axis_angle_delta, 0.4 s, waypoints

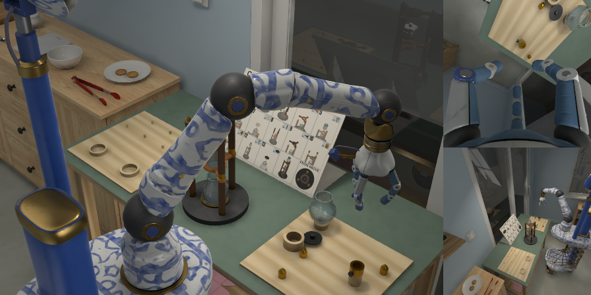R 481 -297 328, 0 2 -100, 100 8 0, 59, tips 0 -37 147, 33 19 147, -33 19 147. Base. Camera -554 -838 1256, 58 58 -57, 70 -72 -1

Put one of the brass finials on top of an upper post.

position: -4.3 6.9 -10.8; rotation: -0.01 -0.01 1.00 24.2; gripper: 3.6; thumb: 0.0 1.0 0.0; index: -1.1 -0.6 -0.1; middle: 1.0 -0.6 -0.1
base: 0.0 0.0 0.0
